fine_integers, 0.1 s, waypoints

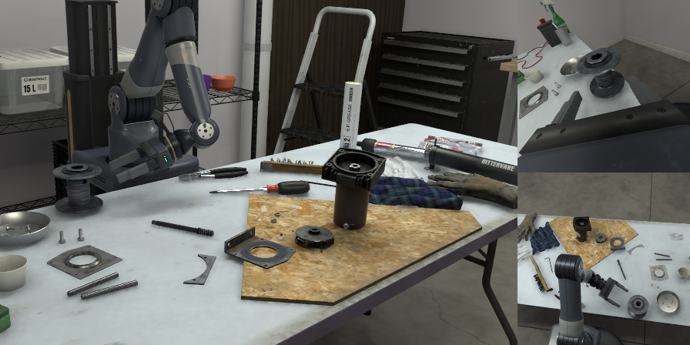R 328 -202 823, -32 -88 -35, -94 34 0, 90. Camera 1505 -863 1266, -69 65 -31, 68 73 4
32811,-20236,82325,11552,-16500,8006,9000

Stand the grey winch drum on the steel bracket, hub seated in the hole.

32349,-22110,81788,11552,-16513,8005,8400
